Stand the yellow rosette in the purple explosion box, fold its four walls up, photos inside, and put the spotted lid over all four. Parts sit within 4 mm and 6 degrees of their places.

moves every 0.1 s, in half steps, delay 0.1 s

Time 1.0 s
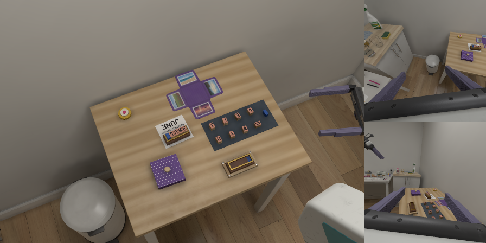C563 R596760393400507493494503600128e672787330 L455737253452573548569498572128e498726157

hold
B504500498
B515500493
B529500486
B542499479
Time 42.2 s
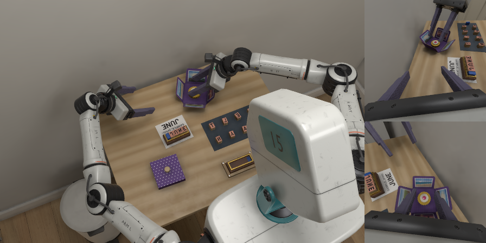C563 R503811445443581512520500598057e612746412 L458803427553571546566500425102e443758324

R500536500
R500526500
R500514500
hold
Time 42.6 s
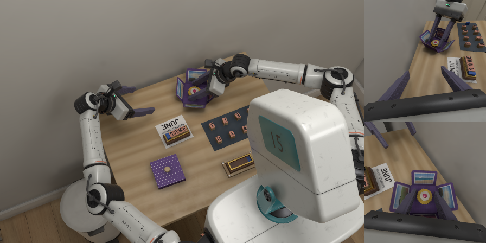C563 R503817445443581512521500598057e612749412 L458803427553571546566500425102e443758324

hold
R500500500500500500487
hold
hold
hold
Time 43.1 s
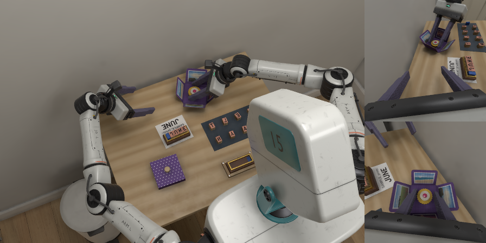C563 R503817445443581512521500598047e612749412 L458803427553571546566500425102e443758324

hold
R502498501
R502496499
R502496499
hold
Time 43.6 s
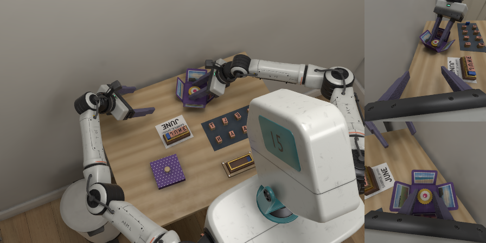C563 R504816444443581512521500598047e612749412 L458803427553571546566500425102e443758324

hold
hold
R501500498500496500500
R501502498500490500500
R501502498500488500500
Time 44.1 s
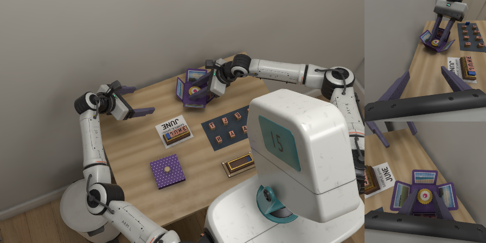C563 R504816444442581510517500598047e612749411 L458803427553571546566500425102e443758324

R501502496500490500500
hold
R500500500500498500510
hold
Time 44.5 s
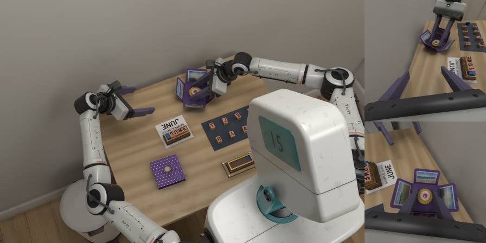C563 R504817444442581507512500599047e612749411 L458803427553571546566500425102e443758324

R500500500
hold
hold
hold
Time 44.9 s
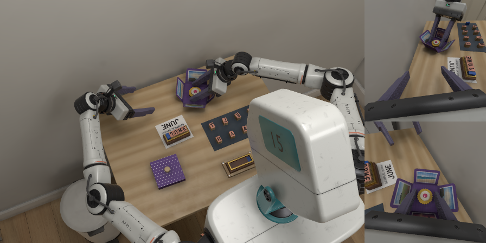C563 R504817444442581507512500599057e612749411 L458803427553571546566500425102e443758324

R502498501
R506484500
R513464497e522476502
R522444496e528466504
R526432495
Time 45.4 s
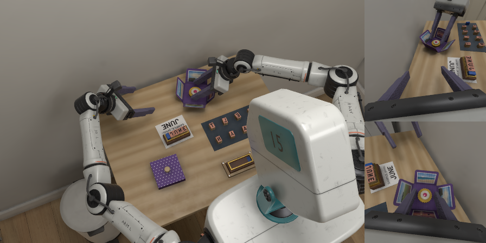C563 R507809443442581508512500599057e616745412 L458803427553571546566500425102e443758324

R520442495
R514462496
R507482498
hold
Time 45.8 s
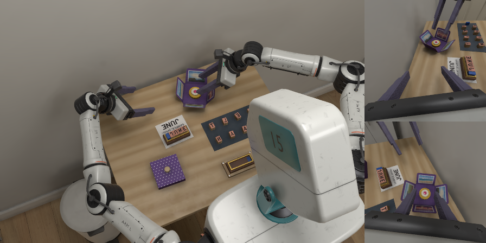C563 R510800443442581508512500599057e620741412 L458803427553571546566500425102e443758324

hold
hold
R505492483499496502500 L494492498
R508484463499492504497 L493486496
R493486436500492506500 L499496498
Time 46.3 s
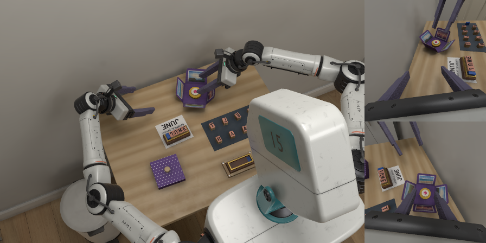C563 R511799440441580506510500599057e623741411 L458802427553571546566500425102e443757323

R472494413501492504500 L506510502
R463498402499492504500 L506512502
R461498402499492504500
R463498401499492504500 L502500501
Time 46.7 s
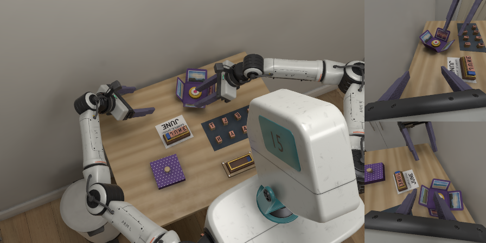C563 R505797421438578503505500600054e621741412 L458803427553571546566500425102e443758323

R463498401499492504496e474502505
R463498401499490504500e467504505
R463498402499490504500e459504505
R463498402501492504500e453510504
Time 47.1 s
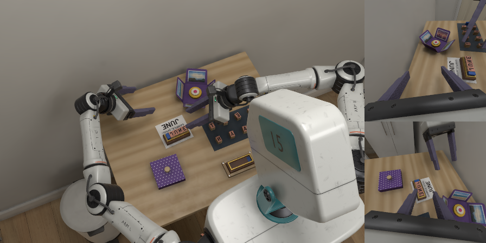C563 R497797400436576499498500600050e614742413 L459803427553571546566500425102e443758324

R463496402501492504496
R463498401499492504500
R465502403499492504500
R464518413499492504500
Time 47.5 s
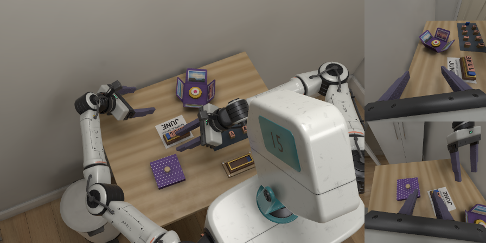C563 R489797378433574495492500600046e601746412 L459803427553571546566500425102e443758324

R467536426499494504500
R473542457499496502500
R482536483e479516492
R490520497e491508495
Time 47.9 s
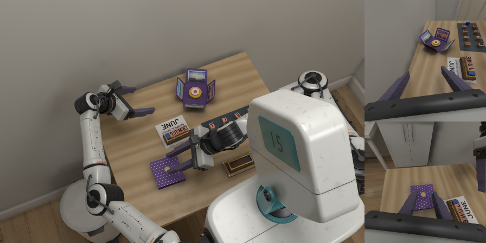C563 R483804365432573492489500599046e592753409 L458803427553571546566500425102e443758324

Re499506498
R499500502
hold
R500502500
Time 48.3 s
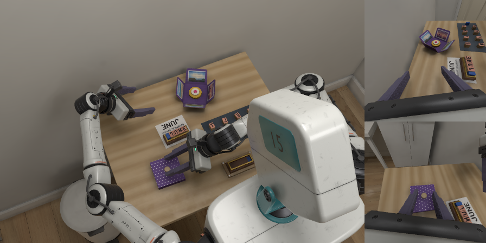C563 R482805365432573492488500599046e592754409 L458803427553571546566500425102e443758324

R496514499
R490524497
R488526497
R490520497
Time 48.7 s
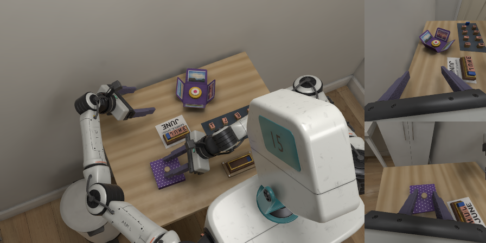C563 R480809364432573492488500599046e591756408 L459803427553571546566500425102e443758324

R496512499
hold
hold
R500500500500500500470
hold
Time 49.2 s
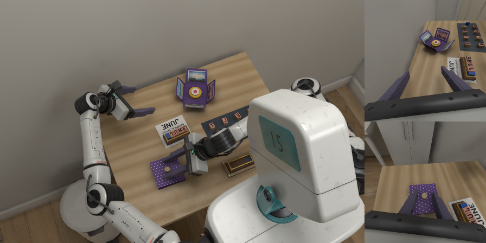C563 R480811364432573492488500599046e590758407 L459803427553571546566500425102e443758324

hold
hold
hold
hold
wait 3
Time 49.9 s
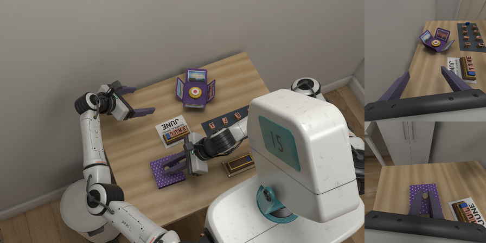C563 R480811364432573492488500599018e590758407 L459803427553571546566500425102e443758324

hold
R503480511499502502496
R508458523498504501500e517472513
R515438537495506503500e528456518
R520428549493508504500
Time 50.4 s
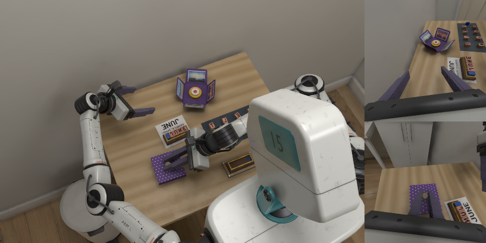C563 R482803369431572493491502600018e594752410 L459803427553571546566500425102e443758324

R524432563491508504500
R529446576491510504500
R532468588490512506500
R534486593488512507500
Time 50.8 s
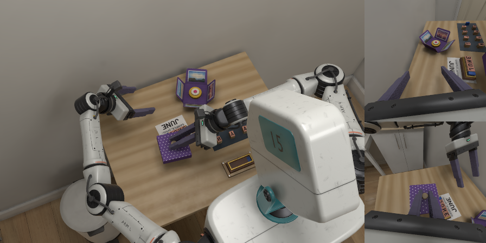C563 R488791385428569493499509600018e608745412 L458803427553571546566500425102e443758324

R536496595488512505500
R536498595490512506500e560492494
R536500593490512506500
R536500595490512506500 L502500501
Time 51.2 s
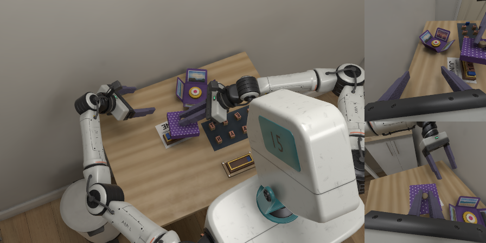C563 R495790406425565494507518598018e621745411 L459803427553571546566500425102e443758324

R536500595490512506500 L515500498
R536502595490512506500 L532500497
R538502596490512506500 L549500495
R536500595490512506500 L564500495
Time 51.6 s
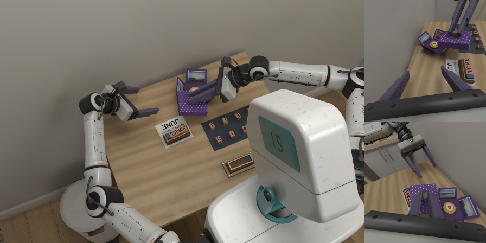C563 R503791427421562495515526595018e628747409 L465803426553571546566500425102e443760321

R536500595490512506500 L572500495
R536500593491512504500 L572500495
R534500593491512504500 L568500494
R532500586490512506500 L562500494
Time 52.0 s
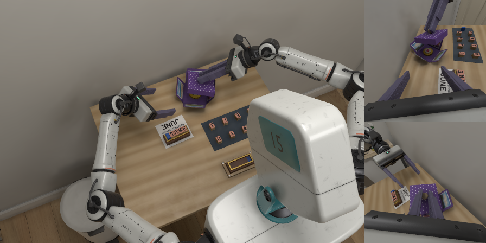C563 R511790448419558497522534591018e629749408 L480802425553571546566500425102e443763320

R525500567493510504500 L549500497
R518500547495508503500 L534498497
R509500521 L517500499
L506500500
